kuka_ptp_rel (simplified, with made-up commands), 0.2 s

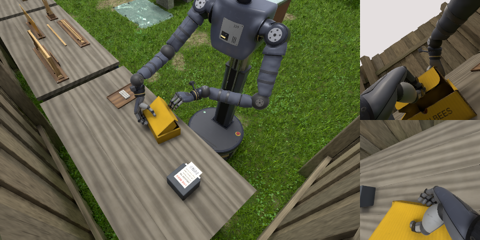R joints 42 16 -26 60 55 -67 60, 664 -104 88, -12 84 -53, 74 -28 -61, 56, tips 16 11 124, 21 82 125, 4 81 125, -13 83 121, -28 84 109. L joints 28 19 -76 95 -65 -51 98, 530 -69 115, 77 -29 -57, -54 20 -82, 0, tips 14 -41 124, 21 -48 125, 5 -49 124, -13 -49 122, -28 -51 110. Torso joints 813. Base. Camera 1095 489 1005, -46 -40 -79, -66 75 1

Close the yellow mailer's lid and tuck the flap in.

R: PTP_REL {A1 -0.27, A2 0.17, A3 -0.01, A4 0.39, A5 -0.01, A6 0.22, A7 -0.34}
R: GRIP(55.0)
R: SET_ring({ring_x 0.0, ring_y -1.6, ring_z 0.2})
L: PTP_REL {A1 -0.08, A2 -0.24, A3 -0.20, A4 -1.47, A5 -2.52, A6 0.53, A7 2.61}
L: SET_ring({ring_x -0.1, ring_y -0.3, ring_z 1.1})
L: SET_little({little_x -0.2, little_y -2.2, little_z 0.1})
